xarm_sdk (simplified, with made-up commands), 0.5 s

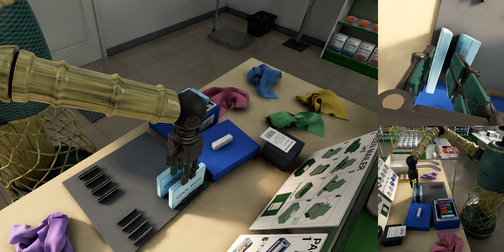R 866 -255 155, 0 0 -100, -88 48 0, 32. Base. Camera 969 -676 756, -16 70 -69, 96 28 6
arm.set_servo_cartesian([866.0, -255.5, 155.1, 180.0, -0.2, -118.9])
arm.set_gripper_position(242)
base.move(0.0, 0.0, 0.0)

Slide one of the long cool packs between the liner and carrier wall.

arm.set_servo_cartesian([866.0, -257.4, 118.5, 179.8, 0.2, -118.4])
arm.set_gripper_position(246)
